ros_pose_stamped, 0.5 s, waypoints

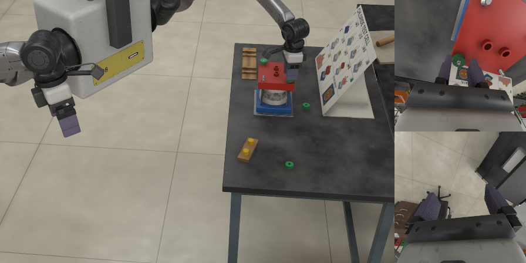R 334 -382 1310, 14 6 -99, 92 -37 10, 94. L 340 585 980, 0 0 -100, -71 70 0, 35. Base. Camera 1253 -976 2088, -52 60 -61, 75 66 0
right_pose: {position: {x: 0.3342, y: -0.3823, z: 1.3096}, orientation: {x: 0.826, y: 0.559, z: 0.073, w: 0.013}}
right_gripper: {position: 0.0940}
left_pose: {position: {x: 0.3397, y: 0.5845, z: 0.9801}, orientation: {x: 0.386, y: -0.922, z: -0.001, w: 0.001}}
left_gripper: {position: 0.0347}
base: {forward: 0.0000, left: 0.0000, turn_left: 0.000}

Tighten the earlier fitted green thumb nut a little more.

right_pose: {position: {x: 0.3341, y: -0.3823, z: 1.3096}, orientation: {x: 0.826, y: 0.559, z: 0.073, w: 0.013}}
left_pose: {position: {x: 0.2926, y: 0.5962, z: 1.0012}, orientation: {x: 0.532, y: -0.847, z: -0.002, w: 0.000}}
left_gripper: {position: 0.0435}
base: {forward: 0.0001, left: -0.0001, turn_left: 0.000}
